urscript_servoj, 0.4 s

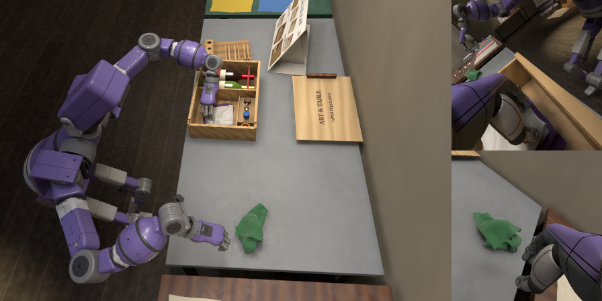R joints 111 63 -55 98 67 -82 30, 596 -325 132, 0 0 -100, 100 0 0, 30, tips 15 24 124, 21 69 125, 4 69 125, -12 70 122. L joints 137 66 -110 83 137 -80 -90, 490 307 38, -1 -6 -100, 15 99 -7, 38, tips 15 -20 124, 21 -73 126, 4 -74 125, -13 -74 122. Torso joints 290. Base. Camera 714 -688 1202, -9 56 -83, 100 9 -4
servoj([1.9392, 1.0913, -0.9562, 1.7096, 1.1722, -1.4248, 0.5226]) # right
rq_move(176) # right
set_thumb([0.015, 0.024, 0.124]) # right
set_index([0.021, 0.069, 0.125]) # right
set_middle([0.004, 0.069, 0.125]) # right
set_ring([-0.012, 0.070, 0.122]) # right
servoj([2.3988, 1.1563, -1.9139, 1.4439, 2.3952, -1.3964, -1.5667]) # left
rq_move(154) # left
set_thumb([0.015, -0.020, 0.124]) # left
set_index([0.021, -0.073, 0.126]) # left
set_middle([0.004, -0.074, 0.125]) # left
set_ring([-0.013, -0.074, 0.122]) # left
set_torso([0.290])
set_base([0.000, 0.000, 0.0000])

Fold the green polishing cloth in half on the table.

servoj([1.9401, 1.0914, -0.9560, 1.7096, 1.1726, -1.4255, 0.5225]) # right
rq_move(175) # right
set_middle([0.004, 0.070, 0.125]) # right
servoj([2.4811, 1.1531, -1.9407, 1.4433, 2.4163, -1.4388, -1.5346]) # left
rq_move(145) # left
set_thumb([0.015, -0.018, 0.124]) # left
set_index([0.021, -0.075, 0.126]) # left
set_middle([0.004, -0.075, 0.125]) # left
set_ring([-0.013, -0.075, 0.122]) # left
set_base([0.000, 0.000, 0.0001])
